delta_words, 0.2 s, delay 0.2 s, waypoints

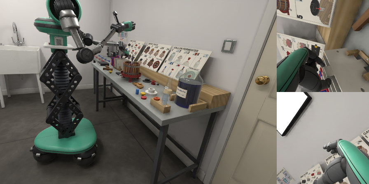R -113 -98 1388, -17 -2 99, 94 -29 16, 96, tips 15 -12 123, 21 106 124, 4 106 125, -13 107 122, -28 104 102. L -153 239 1777, -35 70 62, -87 0 -49, 21, tips 15 -21 125, 16 -70 126, 6 -43 74, -10 -40 66, -22 -39 60. Base. Camera 1184, 4 35 94, 99 -10 0

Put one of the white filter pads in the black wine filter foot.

R left 1 tipaway 0 L down 8 tipaway 0 close 20t500491498i500509498m500499500r501500500l500500500 B500500500
